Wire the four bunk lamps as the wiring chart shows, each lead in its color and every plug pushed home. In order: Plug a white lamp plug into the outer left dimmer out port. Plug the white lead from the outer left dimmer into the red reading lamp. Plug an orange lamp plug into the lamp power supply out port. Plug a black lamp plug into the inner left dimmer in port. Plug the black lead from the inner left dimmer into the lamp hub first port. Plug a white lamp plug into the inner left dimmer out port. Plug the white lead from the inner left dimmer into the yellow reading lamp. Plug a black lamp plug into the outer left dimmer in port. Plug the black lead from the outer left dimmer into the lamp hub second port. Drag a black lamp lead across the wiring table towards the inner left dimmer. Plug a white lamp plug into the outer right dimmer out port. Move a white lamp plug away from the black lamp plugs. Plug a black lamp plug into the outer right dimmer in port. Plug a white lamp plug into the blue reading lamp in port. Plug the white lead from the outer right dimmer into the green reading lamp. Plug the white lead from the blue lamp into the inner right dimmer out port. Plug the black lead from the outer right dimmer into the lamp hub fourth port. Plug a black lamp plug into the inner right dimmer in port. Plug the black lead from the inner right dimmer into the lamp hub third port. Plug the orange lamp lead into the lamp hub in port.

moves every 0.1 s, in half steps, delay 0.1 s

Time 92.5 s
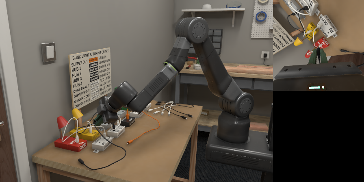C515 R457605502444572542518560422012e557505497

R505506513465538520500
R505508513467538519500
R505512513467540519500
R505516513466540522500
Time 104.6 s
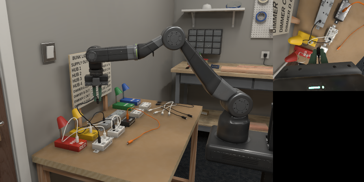C515 R454591542500600497600500503013e543513525

R519508579466544506500
R519516579467544507500
R517526576469544511500
R516538574470544513500
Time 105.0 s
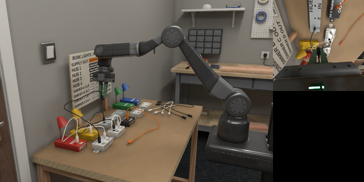C515 R458594561489595470594500466013e547512544

R514554568471542514500
R513568562473540518500
R510582550480534517500
R508586534486526513500
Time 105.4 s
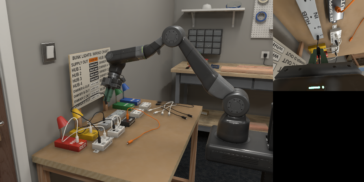C515 R460607576467585458579500438013e549514556

R506576518494514506500
R505554509
R504534502
R502518499500500500500
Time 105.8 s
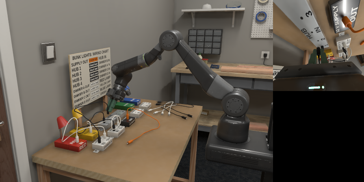C515 R461621580460581457573500432013e546518560

R501508497
hold
hold
R502498499
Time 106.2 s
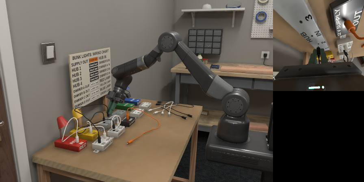C515 R461624580460581457573500432013e545520560

hold
R502504499
R502510496
R502512496
R501510497
R502512499
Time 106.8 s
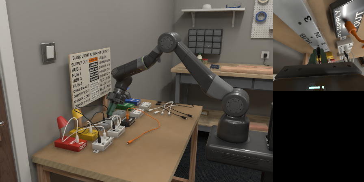C515 R461626579460581457573500432013e545521560

R502512499
R502514499
R502518499
R502520499
